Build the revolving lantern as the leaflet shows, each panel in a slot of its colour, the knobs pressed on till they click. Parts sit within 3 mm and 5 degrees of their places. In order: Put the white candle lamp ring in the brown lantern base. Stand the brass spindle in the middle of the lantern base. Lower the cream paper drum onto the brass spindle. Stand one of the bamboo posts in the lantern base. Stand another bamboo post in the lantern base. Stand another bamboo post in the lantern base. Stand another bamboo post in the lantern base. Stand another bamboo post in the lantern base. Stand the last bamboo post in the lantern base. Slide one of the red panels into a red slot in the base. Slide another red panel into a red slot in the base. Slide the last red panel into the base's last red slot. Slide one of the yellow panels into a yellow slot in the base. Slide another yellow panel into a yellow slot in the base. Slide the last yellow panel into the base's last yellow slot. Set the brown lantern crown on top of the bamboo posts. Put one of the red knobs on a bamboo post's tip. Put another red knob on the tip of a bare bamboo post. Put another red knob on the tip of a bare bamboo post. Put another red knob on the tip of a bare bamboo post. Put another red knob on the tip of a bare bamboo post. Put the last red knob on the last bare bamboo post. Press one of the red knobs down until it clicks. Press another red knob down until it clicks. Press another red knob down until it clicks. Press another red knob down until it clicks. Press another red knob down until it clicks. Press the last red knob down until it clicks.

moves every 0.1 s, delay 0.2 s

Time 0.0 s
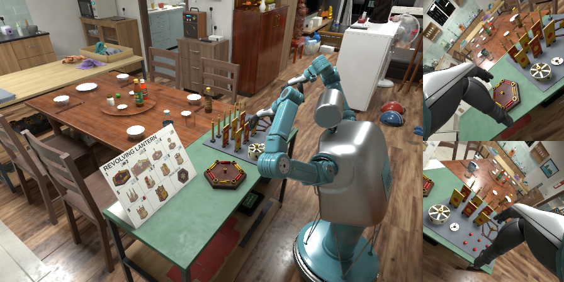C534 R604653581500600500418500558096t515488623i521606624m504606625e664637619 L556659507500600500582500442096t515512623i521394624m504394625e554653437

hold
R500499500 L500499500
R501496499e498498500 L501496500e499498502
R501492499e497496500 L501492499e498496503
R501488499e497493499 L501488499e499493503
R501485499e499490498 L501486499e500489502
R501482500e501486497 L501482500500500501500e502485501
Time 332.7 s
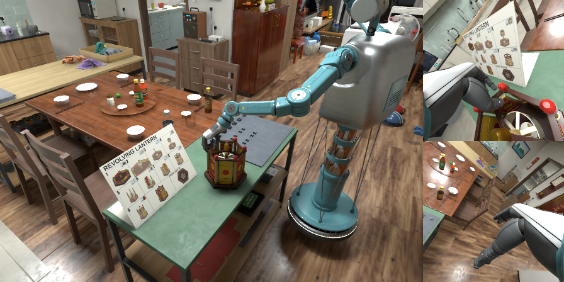C534 R641561689500600500437500577096t515488623i521606624m504606625e709559691 L496689510500600500589500545014t515474624i515432625m507456574e588625505

L500511500
L500506500
hold
L500500500
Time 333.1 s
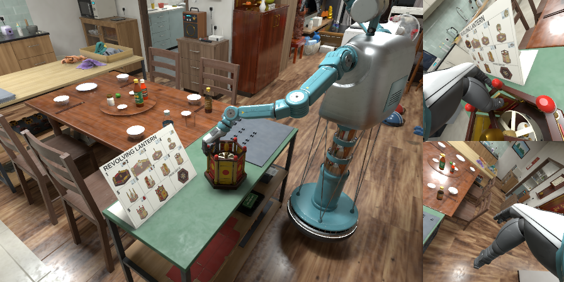C534 R641561689500600500437500577096t515488623i521606624m504606625e709559691 L496694510500600500589500545014t515474624i515432625m507456574e588627507

hold
Lt500497500i500503500
L499500500t500495500i500505500
L499500499t500495500
L498500499t500495500i501505500
Lt500497499i501504499
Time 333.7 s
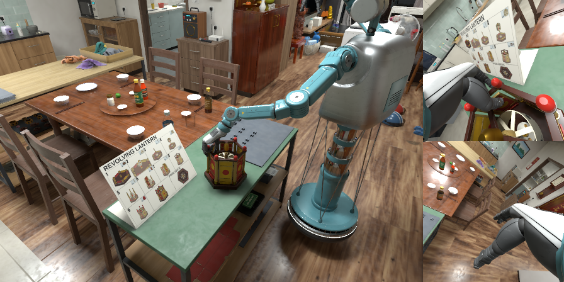C534 R641561689500600500437500577096t515488623i521606624m504606625e709559691 L496694510500600500589500545009t515470624i515435625m507456574e588627507

L499500499t501488496i502513496m500500498
L499500499t500498499i500503499m499500500
Lt501492498i501507498m500500498
L499500500t501488496i502511496m500500497
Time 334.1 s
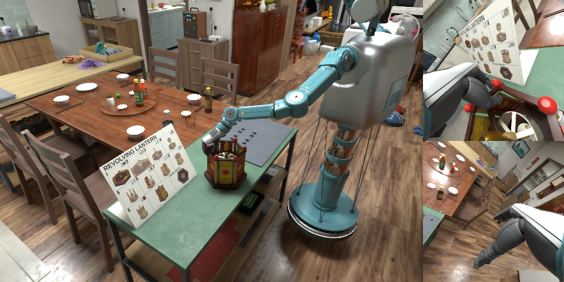C534 R641561689500600500437500577096t515488623i521606624m504606625e709559691 L495694509500600500589500545000t516462622i516445623m506456573e587627508

Lt501486495i502513495
Lt501489496i502511496m500500497
Lt500492498i501508498m500500497
Lt501495499i501505499m500500497
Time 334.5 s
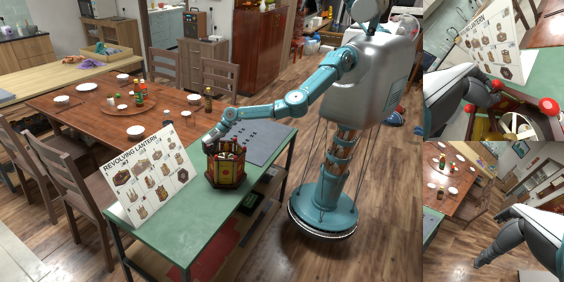C534 R641561689500600500437500577096t515488623i521606624m504606625e709559691 L495694509500600500589500545000t516461622i517446623m506456570e587627508

Lt500498499i500502499m500500497
Lt500499500i500500499m500500497
Lt500501500i500498500
Lt500501501i500498501
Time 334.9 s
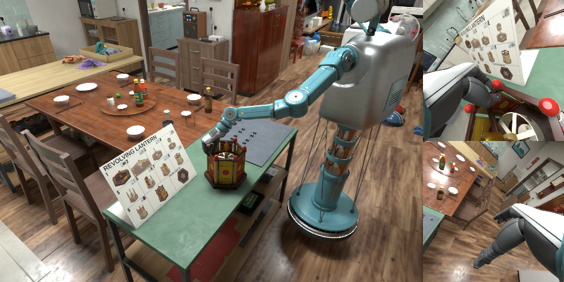C534 R641561689500600500437500577096t515488623i521606624m504606625e709559691 L495693509500600500589500545000t516462623i517445624m507456567e587627508

Lt500501500m500500501
Lt500499500i500501500m500500501
Lt500504500i499497500m500500502
Lt500508500i499493500m500500502
L501500500t500508501m500500502
Lt500506501i500494501m500500502
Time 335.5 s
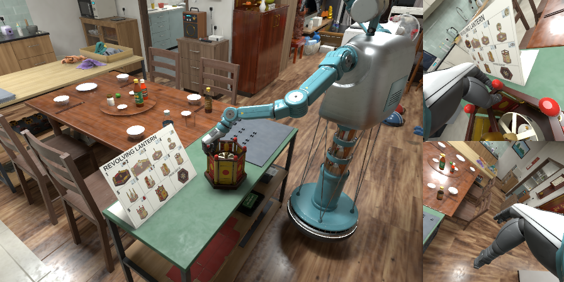C534 R641561689500600500437500577096t515488623i521606624m504606625e709559691 L495694509500600500589500545001t516465623i516442624m507456567e587627508

L500500500i500496501m500500502
Lm500500502
Lm500500502
Lm500500502
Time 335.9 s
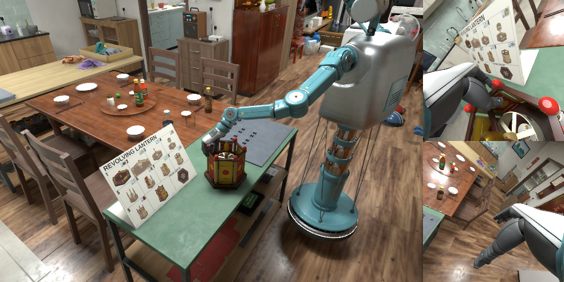C534 R641561689500600500437500577096t515488623i521606624m504606625e709559691 L495694509500600500589500545011t515472624i516435625m507456569e587627508

Lm499500502
L500498500t500502500i500498500m499500502
L500490500m500500502e499491495
L500480500m500500502
L500474500i499500500
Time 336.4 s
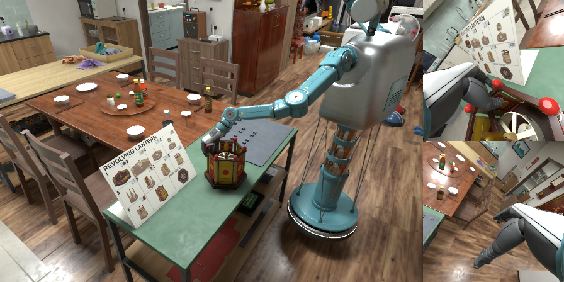C534 R641561689500600500437500577096t515488623i521606624m504606625e709559691 L495693509500600500589500545013t515473624i516433626m506456572e587625507

L502472501
L507468503
L516466505
L530473509
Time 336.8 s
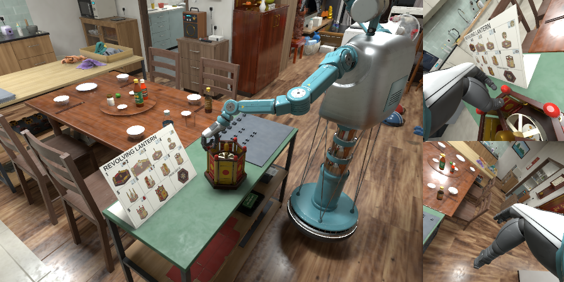C534 R641561689500600500437500577096t515488623i521606624m504606625e709559691 L496682510500600500589500545015t515474624i515432626m506456574e589621502

L543483513
L549493515
L551502515
L550509515e532512487
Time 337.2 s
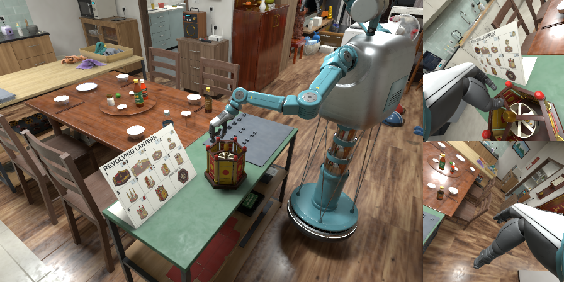C534 R641561689500600500437500577096t515488623i521606624m504606625e709559691 L510671514499600500589501545015t515474624i515432626m506456574e601626495

L546512515
L533515511
L519516507
L508511503
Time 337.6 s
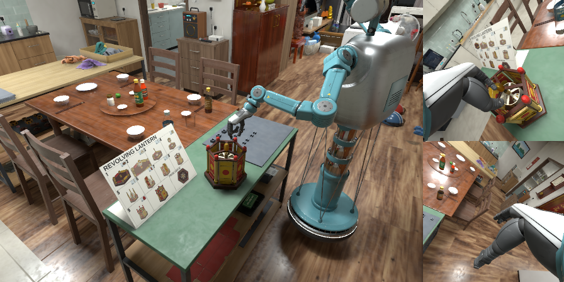C534 R641561689500600500437500577096t515488623i521606624m504606625e709559691 L530675521499600500589501545015t515474624i515432626m506456574e614630491

hold
hold
hold
hold
